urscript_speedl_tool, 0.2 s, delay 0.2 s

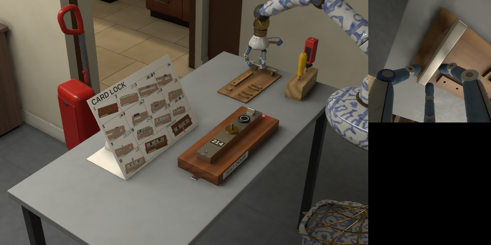R 337 1108 2098, 0 100 0, -59 0 -81, 41, tips 0 -28 146, 24 14 147, -25 14 147. Base. Camera 1151, 0 56 83, 100 0 0

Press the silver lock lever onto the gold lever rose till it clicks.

speedl(in_tool([0.000, 0.000, 0.000, 0.00, 0.00, 0.00]), a=5)
rq_move(205)
set_thumb([0.000, 0.012, 0.000])
set_index([-0.010, -0.006, 0.000])
set_middle([0.007, -0.004, 0.000])
set_base([0.000, 0.000, 0.00])
